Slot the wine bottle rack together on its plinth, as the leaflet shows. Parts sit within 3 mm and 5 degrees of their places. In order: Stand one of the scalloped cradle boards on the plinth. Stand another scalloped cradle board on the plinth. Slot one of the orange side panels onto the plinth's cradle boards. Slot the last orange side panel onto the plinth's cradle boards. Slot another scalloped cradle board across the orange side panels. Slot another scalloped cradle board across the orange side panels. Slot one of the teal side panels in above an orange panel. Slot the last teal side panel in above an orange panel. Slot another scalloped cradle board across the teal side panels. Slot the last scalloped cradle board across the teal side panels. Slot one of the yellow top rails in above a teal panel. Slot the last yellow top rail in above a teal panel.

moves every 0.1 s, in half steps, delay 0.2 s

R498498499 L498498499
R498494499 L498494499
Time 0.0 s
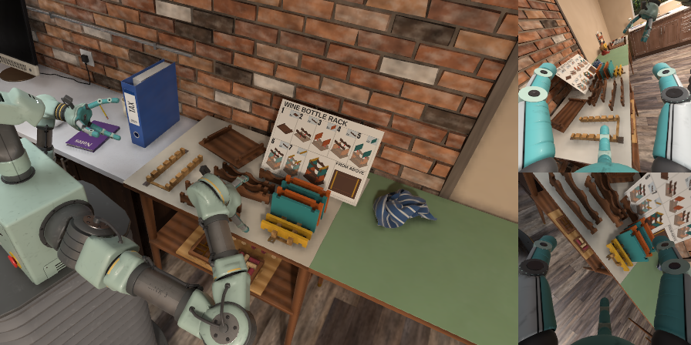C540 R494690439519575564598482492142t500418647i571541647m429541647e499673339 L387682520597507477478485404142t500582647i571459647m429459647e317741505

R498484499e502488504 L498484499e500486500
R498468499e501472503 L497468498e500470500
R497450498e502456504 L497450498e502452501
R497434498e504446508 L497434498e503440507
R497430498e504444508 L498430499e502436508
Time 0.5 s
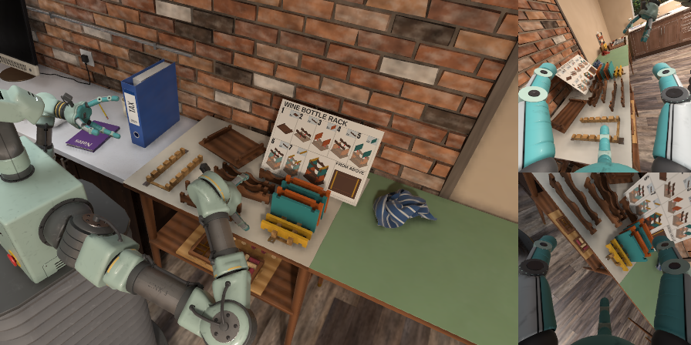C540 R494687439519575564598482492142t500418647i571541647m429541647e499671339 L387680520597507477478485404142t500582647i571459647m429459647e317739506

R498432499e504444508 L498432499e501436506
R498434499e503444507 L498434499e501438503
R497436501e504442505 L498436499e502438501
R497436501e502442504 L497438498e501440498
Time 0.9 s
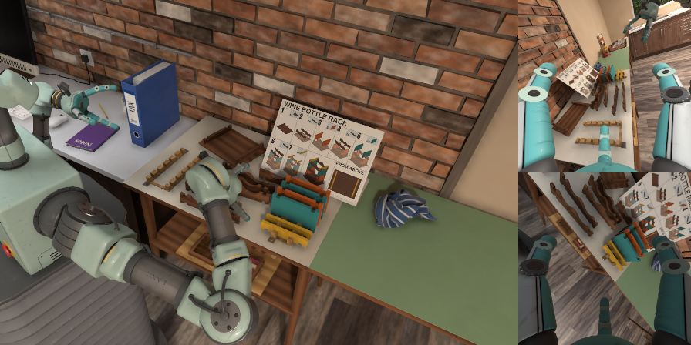C540 R494677439519575564598482492142t500418647i571541647m429541647e499663340 L387669520597507477478485404142t500582647i571459647m429459647e318730507

R497436498e502440504 L497438498e501440498
R497438498e501442503 L496438499e501440498
R497438498e501442503 L498438499e500440500
R498442499e501442503 L498442499e499442497
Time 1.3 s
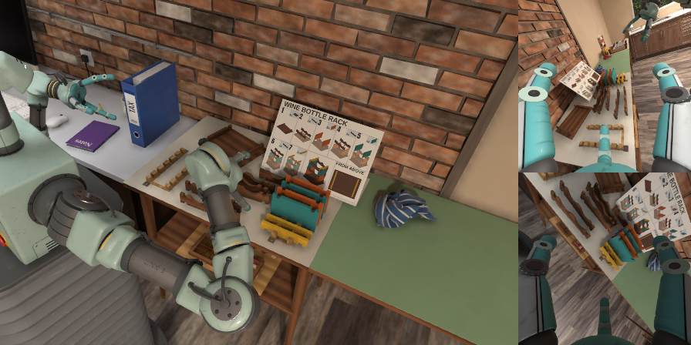C540 R494667439519575564598482492142t500418647i571541647m429541647e499654340 L387660520597507477478485404142t500582647i571459647m429459647e318720507

R498444499e500442500 L498446499e499444494
R498454499e498444496 L498454499e498450489
R498468499e498460496 L498468499e498464489
Le498480492
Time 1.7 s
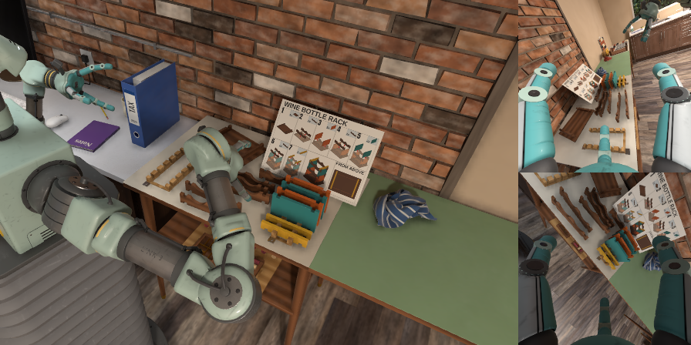C540 R494659439519575564598482492142t500418647i571541647m429541647e499644340 L387651520597507477478486404142t500582647i571459647m429459647e318711507

hold
hold
hold
L497506508503494509500t500495500i495503500m505503500
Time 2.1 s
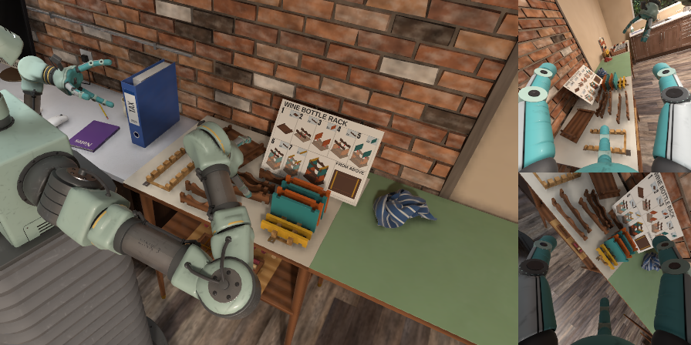C540 R494656439518575564598482492142t500418647i571541647m429541647e498639339 L387649520597507477478485404142t500582647i571459647m429459647e317707505

L499520516504488522500t500488500i489506500m511506500
L501540530507480539500t500488500i490506500m510506500
L503556541510472553500t500490500i491505500m509505500
L505568549510466563500t500493500i490506500m509506500e430430549
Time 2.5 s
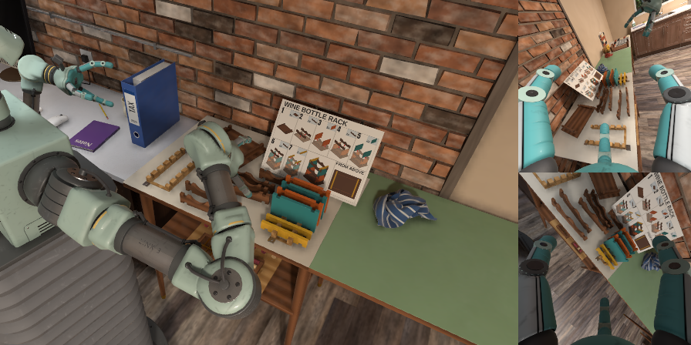C540 R494656439518575564598482492142t500418647i571541647m429541647e499639339 L388652522597516481484485402127t500572647i562464647m438464647e313705507

L506574555510464570500t500495500i490506500m510506500e438416559
L509576557508462573500t500495500i490506500m510506500
L511578558505462574500t500494500i490506500m510505500
L511580558503460574500t500493500i490506500m510505500
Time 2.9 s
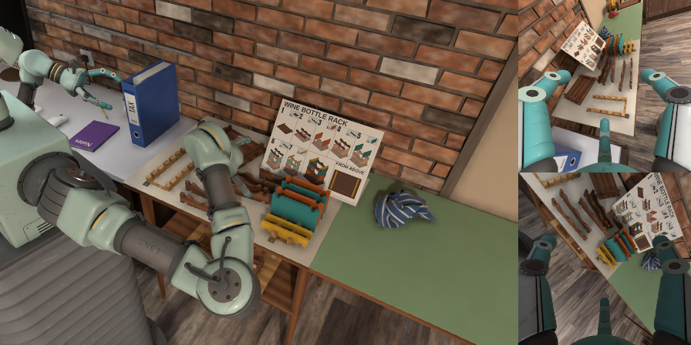C540 R494656439519575564598482492142t500418647i571541647m429541647e499639339 L389662529589545497503488401108t500565647i552470647m447470647e305697512

L508584559498460574500t500492500i490506500m510506500e514398575
L506590552497464565500t500491500i490506500m510506500e522418561
L504594544496470555500t500491500i490506500m510506500e525436546
L503594531496478541500t500491500i489506500m510506500e510456528
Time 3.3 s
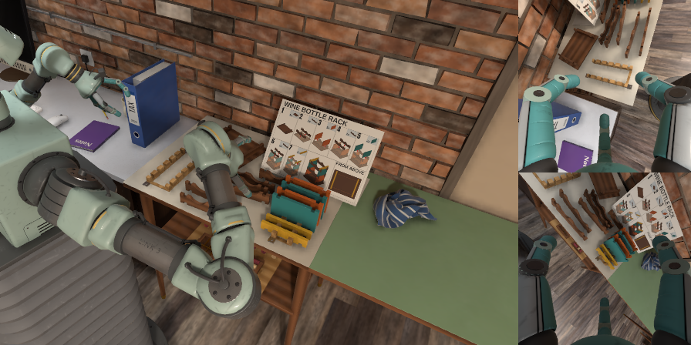C540 R494656439519575564598482492142t500418647i571541647m429541647e499639339 L391676539564576513526494404086t500556647i541476647m458476647e301681524

L500590522498484528500t500491500i489506500m511506500e502480511
L498578511t500488500i490506500m511506500e497500498
L497564505500496507500t500488500i495503500m505503500e491510492
L497542501t500487500i496502500m504503500e493508493
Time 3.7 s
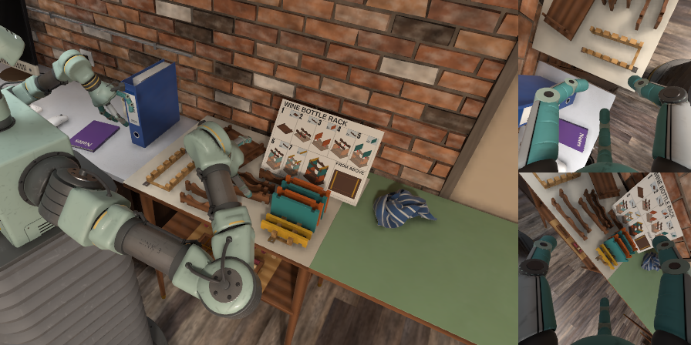C540 R494656439519575564598482492142t500418647i571541647m429541647e499639339 L391693544543588518539500408057t500544647i528484647m472484647e303673529

Lt500494499i498501499m502501499
Lt500493498i489506496m511507496
Lt500496500i499500500m501500500
Lt500494499i493504498m507504498
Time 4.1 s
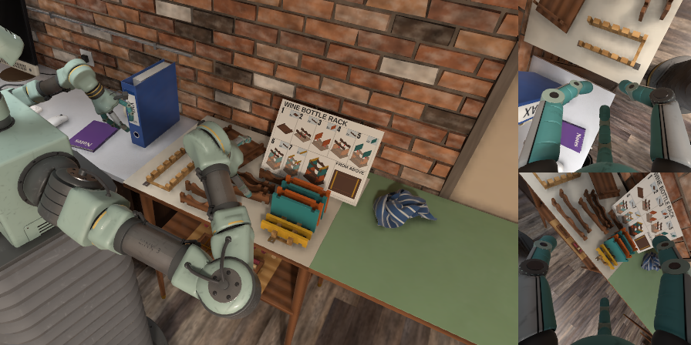C540 R494656439519575564598482492142t500418647i571541647m429541647e499639339 L391698545542589518540500408044t500533647i524486647m475486647e302674528

Lt500486496i487508494m513508494
Lt500499500i501500500m499500500
Li507496502m493496502
L497496498
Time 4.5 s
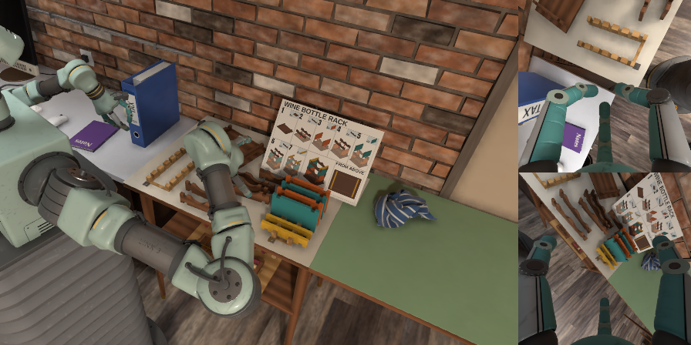C540 R494656439519575564598482492142t500418647i571541647m429541647e499639339 L391698545542589518540500408020t500522644i514492643m486492643e302674528

hold
L497494498
hold
hold
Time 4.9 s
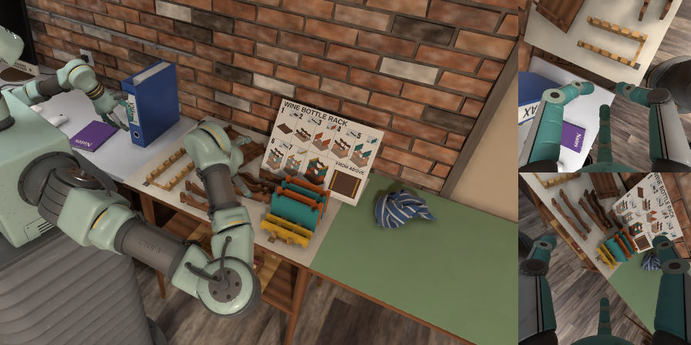C540 R494656439519575564598482492142t500418647i571541647m429541647e499639339 L391698545542589518540500408039t500528646i523487646m476487646e302673528

hold
hold
B501500498
B504499490
B508499479
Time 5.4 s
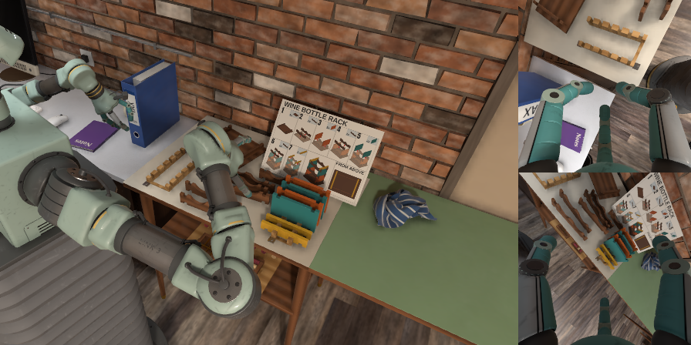C540 R494656439519575564598482492142t500418647i571541647m429541647e499639339 L391698545542589518540500408039t500528646i524486646m476486646e302673528

L501500498 B513498467
B517497457
B521496447
B524495439
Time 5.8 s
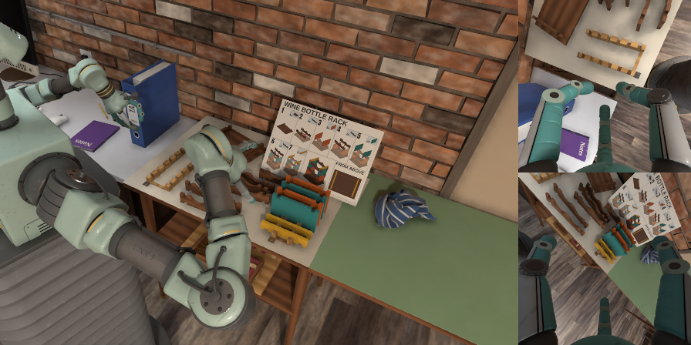C540 R499656433523575562597482485142t500418647i571541647m429541647e497639334 L403698545543589515533500406039t500528646i524486646m476486646e311673534

R498498496 B526494432
B528494426
B530494422
B532493419
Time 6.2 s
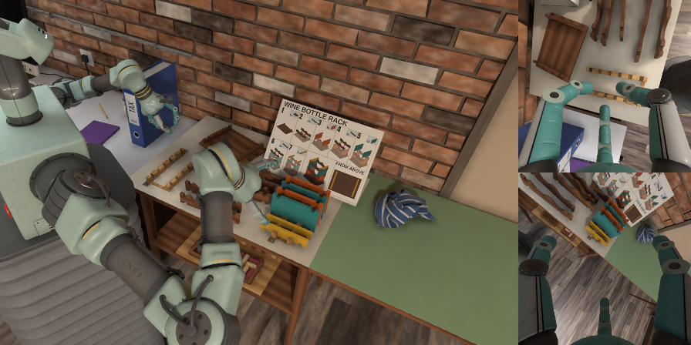C540 R510656416534575557593482468142t500418647i571541647m429541647e490639319 L436698544545589507515500401039t500528646i524486646m476486646e341673548

B532493418
B531493419
B530493422
B529494426
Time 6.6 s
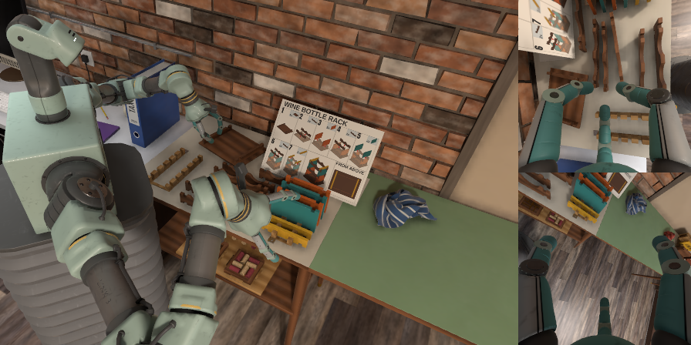C540 R518656391547575547583482447142t500418647i571541647m429541647e476639302 L477698532545589496491500400039t500528646i524486646m476486646e385673559

B527494431
B524495438
B520496447
B516497457
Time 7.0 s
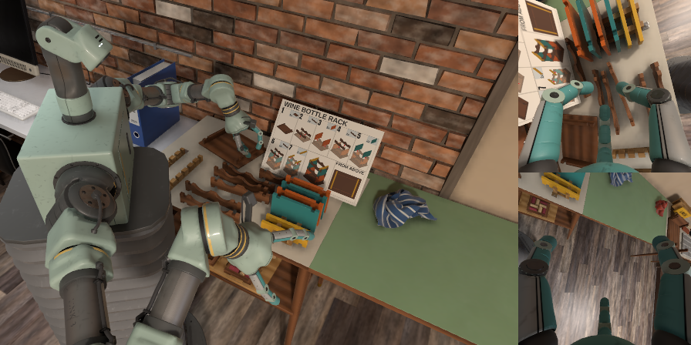C540 R520656366556575536569482430142t500418647i571541647m429541647e460639288 L510698513543589486470500404039t500528646i524486646m476486646e427673559

B513498467
B509499477
B505499488
hold
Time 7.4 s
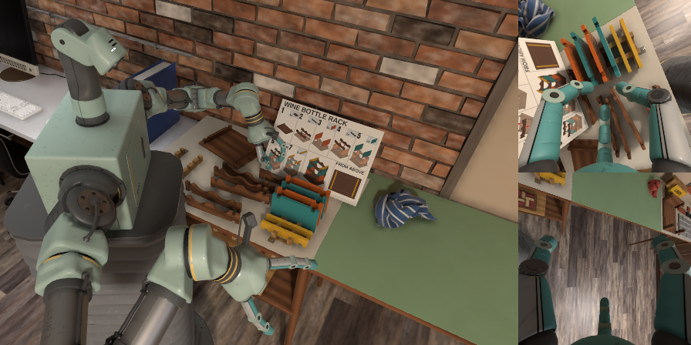C540 R519656353559575530561482423142t500418647i571541647m429541647e449639282 L526698500541589482459500409039t500528646i524486646m476486646e452673555

hold
hold
hold
hold
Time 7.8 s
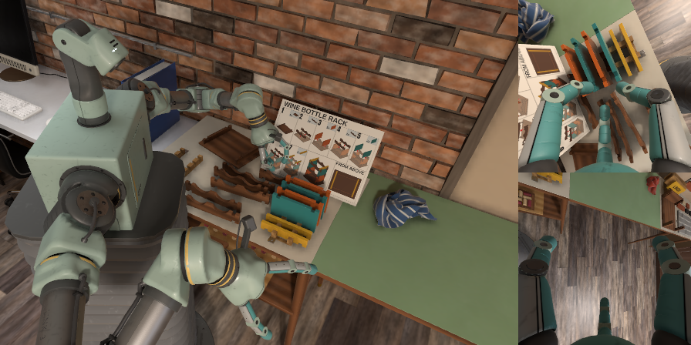C540 R519656352560575529560482422142t500418647i571541647m429541647e447639281 L528698499541589481458500409039t500528646i524486646m476486646e456673554

L508506517
L516512537
L530524566
L540532590
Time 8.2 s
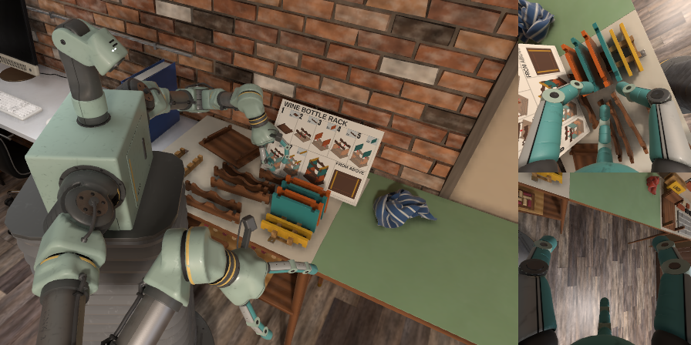C540 R519656352560575529560482422142t500418647i571541647m429541647e447639281 L529698500541589481458500409039t500528646i524486646m476486646e456673554

L551540607e478504507
L557546616e486506503
L559550620e494508498
L557558616e505510493
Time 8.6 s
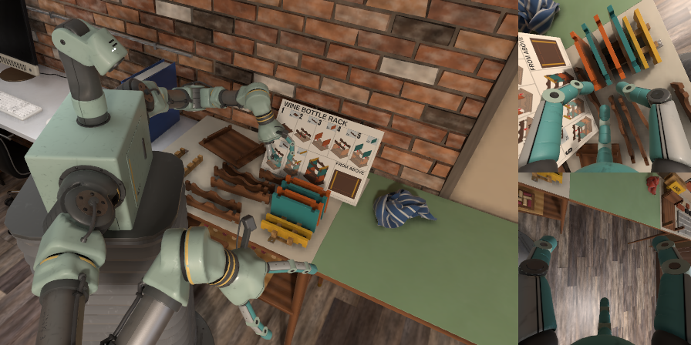C540 R519656352560575529560482422142t500418647i571541647m429541647e447639281 L535704513541589481458500409039t500528646i524486646m476486646e452673556

L546578599e507522486
L535600577e506536477
L521616551e503548471
L511618530e500552468
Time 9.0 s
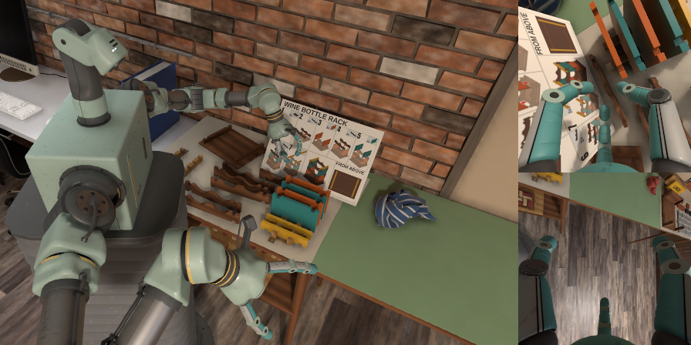C540 R519656352560575529560482422142t500418647i571541647m429541647e447639281 L544714530541589480458499409039t500528646i524486646m476486646e452675555

L503602514e500548471
L498578506
L499546502
L497522501
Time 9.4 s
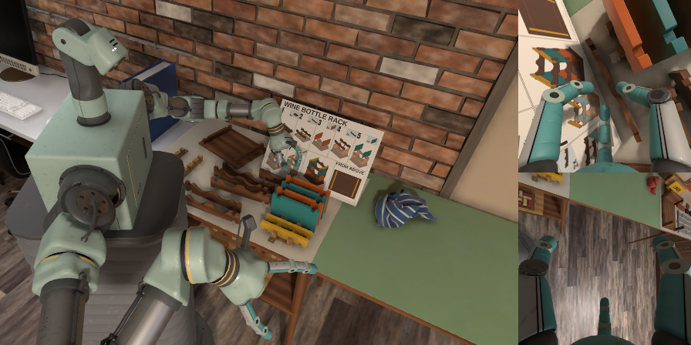C540 R519656352560575529560482422142t500418647i571541647m429541647e447639281 L546731535541589480458499409039t500528646i524486646m476486646e452682551

hold
hold
hold
hold
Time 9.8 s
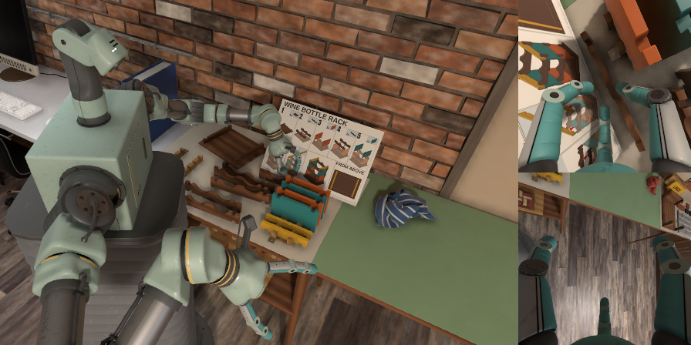C540 R519656352560575529560482422142t500418647i571541647m429541647e447639281 L546736535541589481458500409039t500528646i524486646m476486646e451685550

L498512499500498500500
L499526497
L497542498
L497548498
L496546499
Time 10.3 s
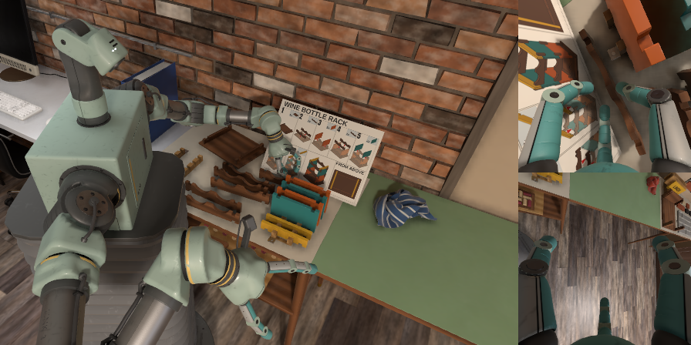C540 R519656352560575529560482422142t500418647i571541647m429541647e447639281 L546738535542589481459500409039t500528646i524486646m476486646e451685549

L498536499
L497522501
hold
hold
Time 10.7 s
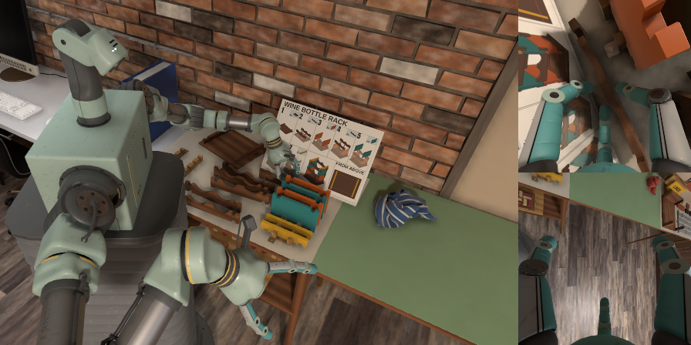C540 R519656352560575529560482422142t500418647i571541647m429541647e447639281 L546745535541589481459500409039t500528646i524486646m476486646e451688547

hold
Lt500497500i497502500m503501500
Lt500489500i490506500m510505500
hold
Lt500489500i490506500m510506500
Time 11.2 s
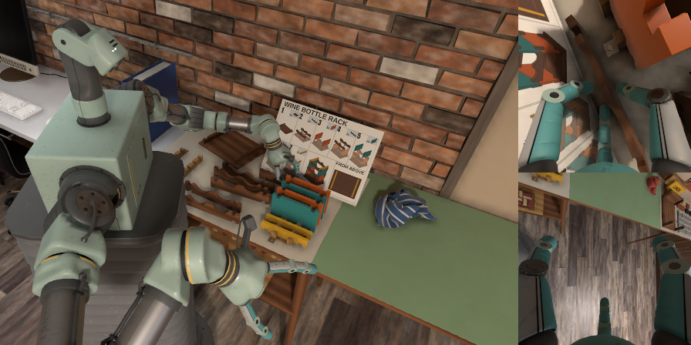C540 R519656352560575529560482422142t500418647i571541647m429541647e447639281 L546746535541589481459500409039t500527646i523486646m476486646e451689547

Lt500497500i498501500m503502500
Lt500493497i491506495m509506495
Lt500483490i480512485m520512486
Lt500474483i470518475m529518475
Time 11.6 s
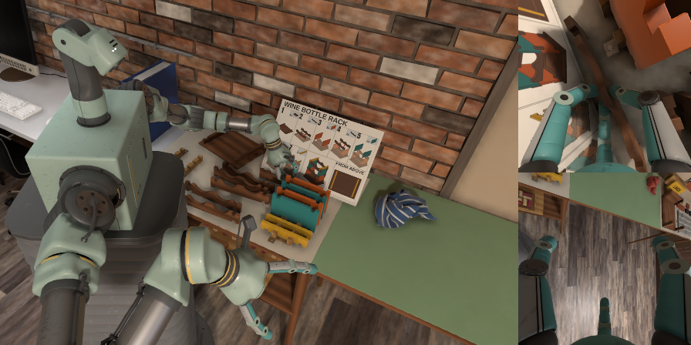C540 R519656352560575529560482422142t500418647i571541647m429541647e447639281 L546746535541589481459500409017t500517647i514491647m486491647e451689547

Li477516481m522516481
Li478517481m522516481
hold
Lt500476485
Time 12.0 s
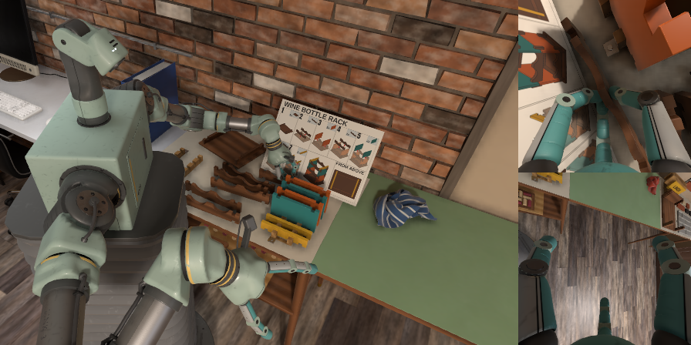C540 R519656352560575529560482422142t500418647i571541647m429541647e447639281 L546746535541589481459500409006t500515645i505493642m494493642e451689547

hold
hold
L500476500
L498450499e506484509
L497412501e505468521
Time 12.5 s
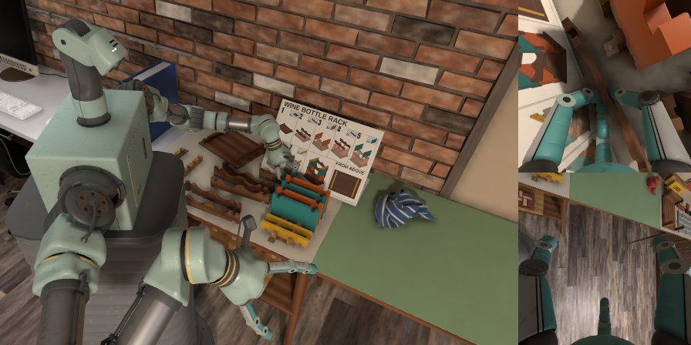C540 R519656352560575529560482422142t500418647i571541647m429541647e447639281 L546746535541589481459500409006t500515645i505493642m494493642e451689547

L493384500500496500500
L478370500500482500500
L459372496500466500500
L438396494500450500500e454464539
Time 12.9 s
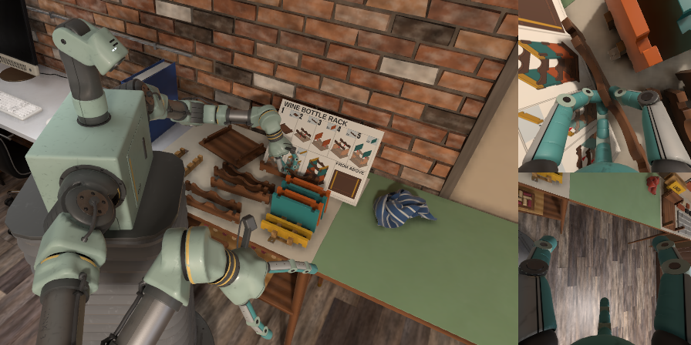C540 R519656352560575529560482422142t500418647i571541647m429541647e447639281 L546734535542589482460500408006t500515645i505493642m494493642e451685549

L422424493500438500500
L414452492500430500500e445474531
L411466492498426499500e451462532
L411474492498424499500e459448535
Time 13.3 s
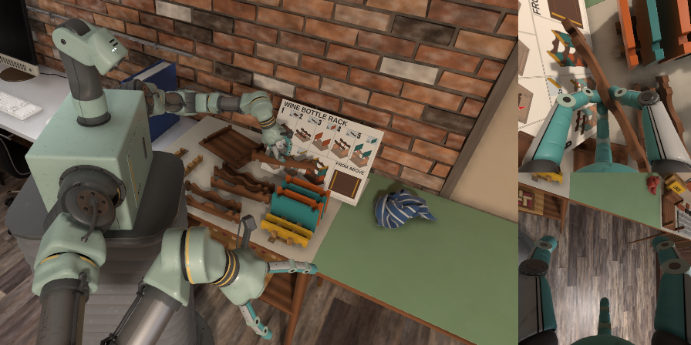C540 R519656352560575529560482422142t500418647i571541647m429541647e447639281 L537718535545589493485500401006t500515645i505493642m494493642e445678556

L412476494498424499500e473442532
L424480494498432499500e487430533
L435484497498442499500e500416532
L444486501498450499500e512404528
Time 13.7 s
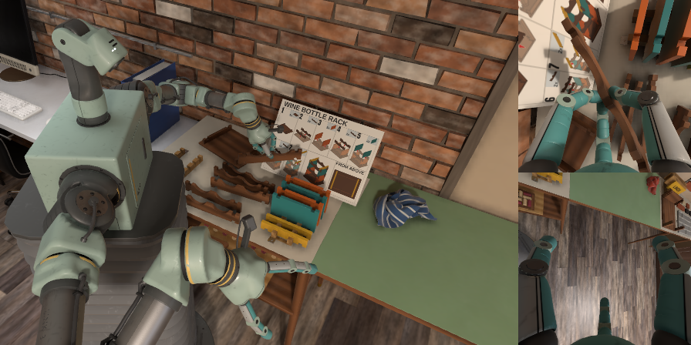C540 R519656352560575529560482422142t500418647i571541647m429541647e447639281 L524714534544589511524500403006t500515645i505493642m494493642e437671561

L449488504497454501500e519404522
L454490507497458501500e516412518
L456492508497460501500e518422512
L457494510500462500500e518432510
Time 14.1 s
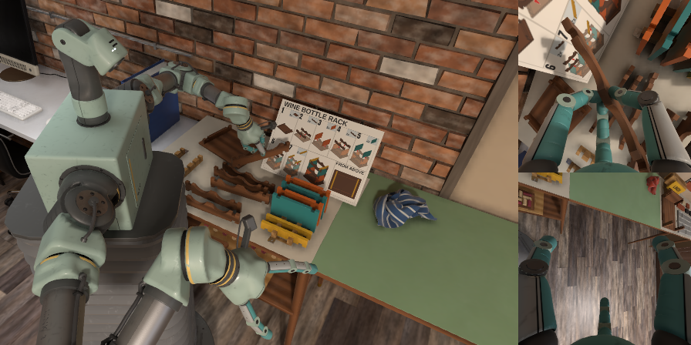C540 R519656352560575529560482422142t500418647i571541647m429541647e447639281 L516712534540589522549500413006t500515645i505493642m494493642e438658566

L458496512500462500500e522438503
L457496514500458500500e519444504
L456496518500456500500e519450501
L454496522500450500500e516456501
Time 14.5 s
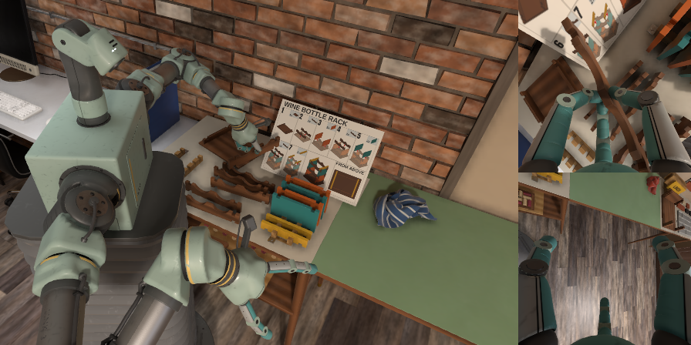C540 R519656352560575529560482422142t500418647i571541647m429541647e447639281 L510712535535589529565499424006t500515645i505493642m494493642e441646568

L449496528500442500500e514464500
L444498537500434500500e504476501
L442502545500428500500
L444504554500426500500
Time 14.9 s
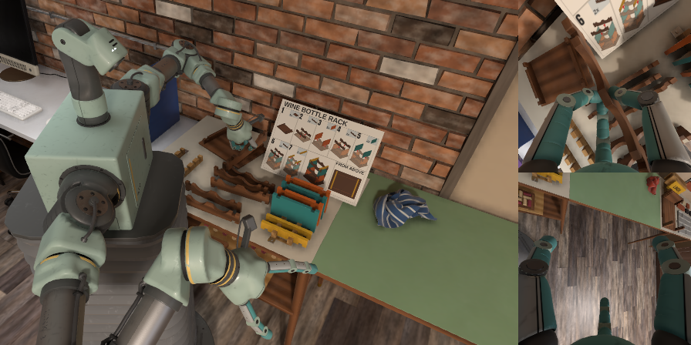C540 R519656352560575529560482422142t500418647i571541647m429541647e447639281 L503712539526589538583499445006t500515645i505493642m494493642e442639568

L447508560500424500500
L449510567500424500500
L452514574500424500500
L455516581501424498500
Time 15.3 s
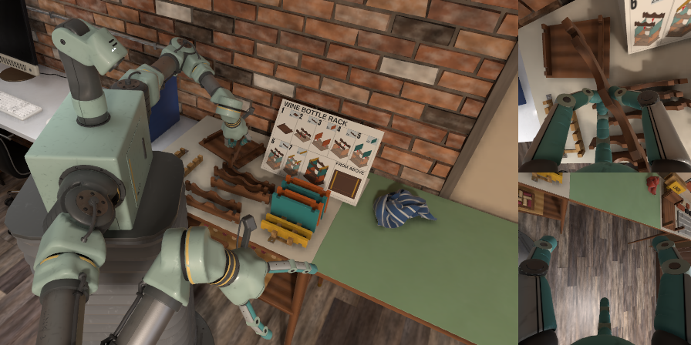C540 R519656352560575529560482422142t500418647i571541647m429541647e447639281 L494713548510589544598498481006t500515645i505493642m494493642e441638568

L460516584503424499500
L460518587503424499500
L460518587501424498500
L460522587501426498500
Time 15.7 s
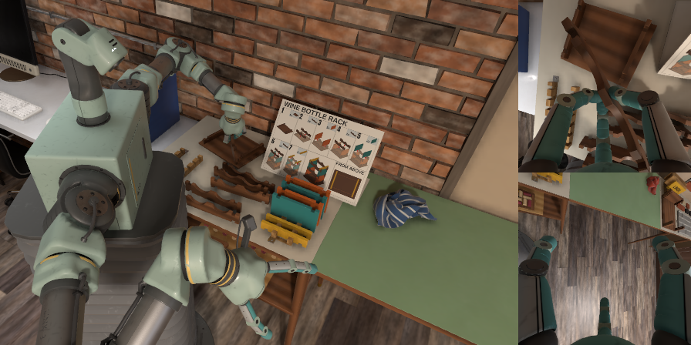C540 R519656352560575529560482422142t500418647i571541647m429541647e447639281 L487716560492589545598498522006t500515645i505493642m494493642e436638569

L460534587501428498500
L463548579500434500500
L473564561500448500500
L481572543501464498500
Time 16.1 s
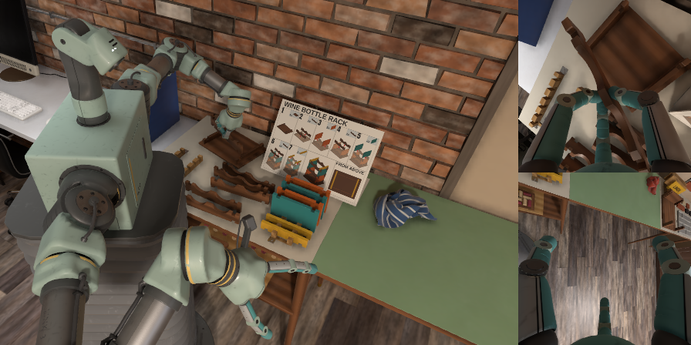C540 R519656352560575529560482422142t500418647i571541647m429541647e447639281 L480720573475589539582498558006t500515645i505493642m494493642e433639569

L489572524501480498500
L493560510
L496538502
hold
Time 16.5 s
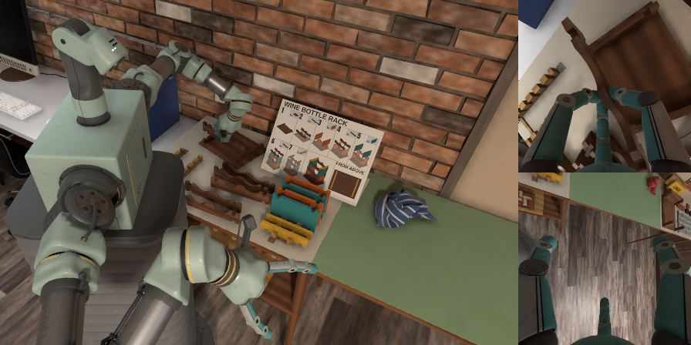C540 R519656352560575529560482422142t500418647i571541647m429541647e447639281 L477731580468589533569498573006t500515645i505493642m494493642e436641569

hold
hold
hold
hold
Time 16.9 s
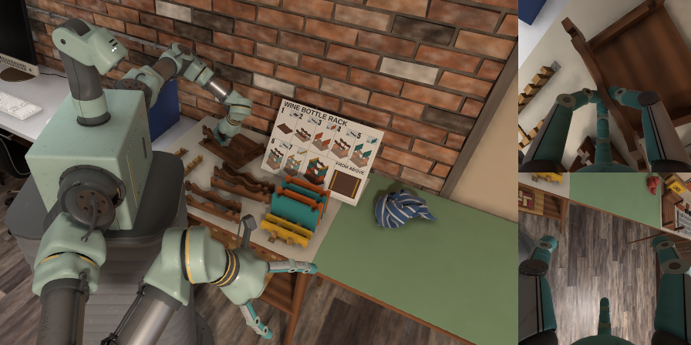C540 R519656352560575529560482422142t500418647i571541647m429541647e447639281 L477735580468589533568497573006t500515645i505493642m494493642e438643568

hold
L499498497
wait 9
L499500502
L498504503
L498508503
L497510501
L497512501
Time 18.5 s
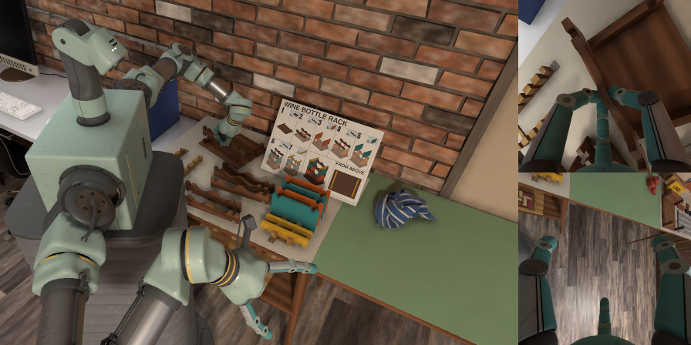C540 R519656352560575529560482422142t500418647i571541647m429541647e447639281 L477736580468589533568497573006t500515645i505493642m494493642e438643568

L497512501
L497512501
L498512499e517502497
L498512499
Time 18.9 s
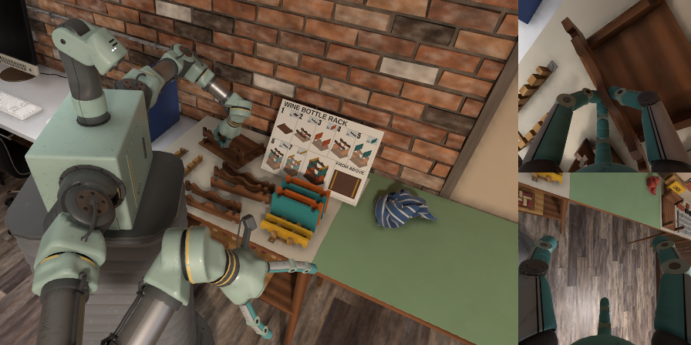C540 R519656352560575529560482422142t500418647i571541647m429541647e447639281 L477738580468589533568498573006t500515645i505493642m494493642e439644568

L499512497
L498512499
L498512499
L497512501
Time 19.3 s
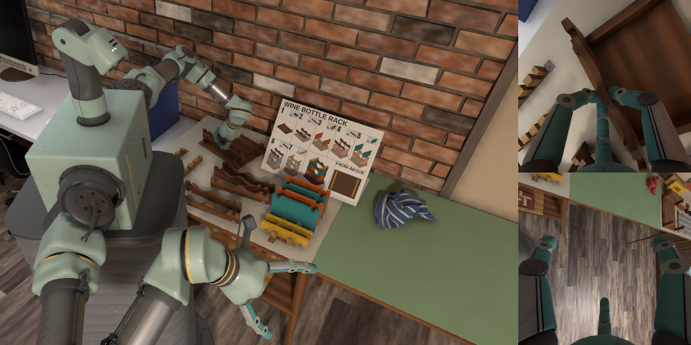C540 R519656352560575529560482422142t500418647i571541647m429541647e447639281 L477740581468589533568497573006t500515645i505493642m494493642e441644568

L497510501
hold
hold
hold
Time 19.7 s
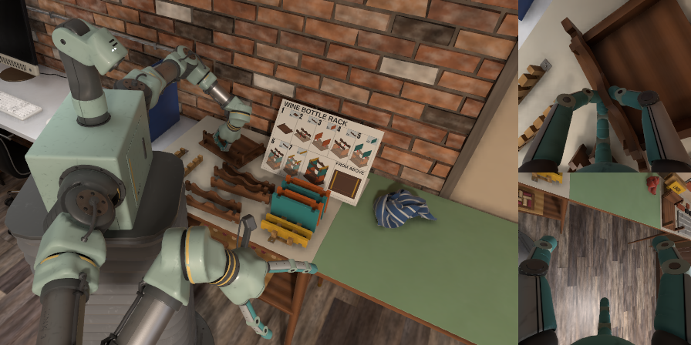C540 R519656352560575529560482422142t500418647i571541647m429541647e447639281 L477742581468589533568497573006t500515645i505493642m494493642e442645567

hold
hold
hold
hold
L498498499
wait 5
Li479517481m521516481
Li480517481m520516481
Lt500478487i482515483m518515483
Lt500490495i493507494m507507494
Lt500501500i503500500m497500500
Lt500502500i504499500m496499500
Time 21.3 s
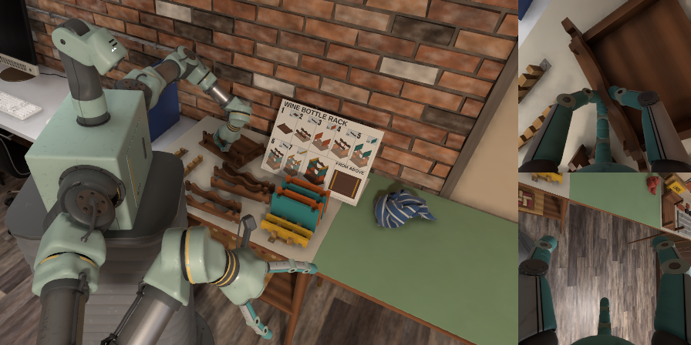C540 R519656352560575529560482422142t500418647i571541647m429541647e447639281 L477743581468589533568497573006t500515645i505493642m495493642e442645567

Lt500503500i505499501m495499501
Lt500503500i505498501m495498501
Lt500510500i513495502m487495502
Lt500509501i515495503m486495503
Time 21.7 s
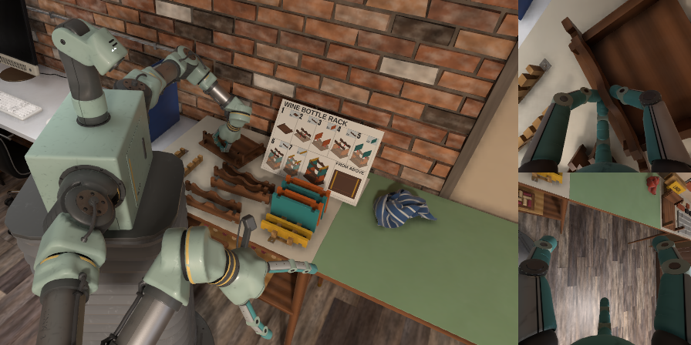C540 R519656352560575529560482422142t500418647i571541647m429541647e447639281 L477743580468589533568497573012t500518646i508491642m491491642e442645567

Li512496503
Lm493498502
L498496499
L498482499i501500501
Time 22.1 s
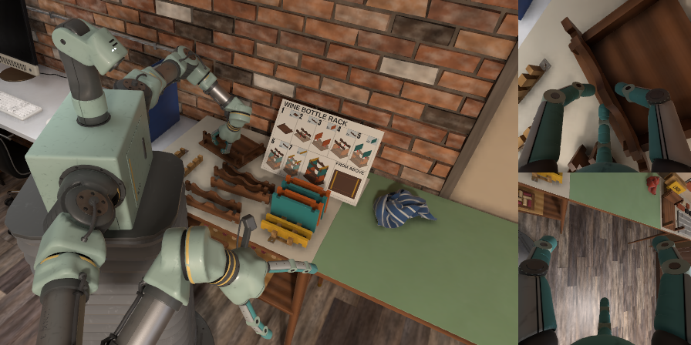C540 R519656352560575529560482422142t500418647i571541647m429541647e447639281 L477743581468589533568497573036t500527646i522487645m478487645e442645567

L498464499
L498432499m500500501
L498400499500498500500t500499500i499501500
L507390483498496499500t500496500i496502500m503502500
